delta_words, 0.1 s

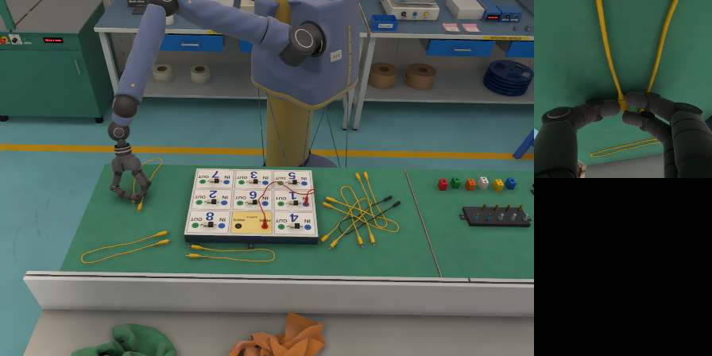R -490 1185 1139, 11 90 -41, 99 -15 -5, 4, tips 0 -15 158, 15 12 159, -15 10 158. Base. Camera 1194, 1 68 73, 100 -2 0

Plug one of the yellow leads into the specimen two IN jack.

R up 9 close 4t500503498i500496499m500499500 B500500500
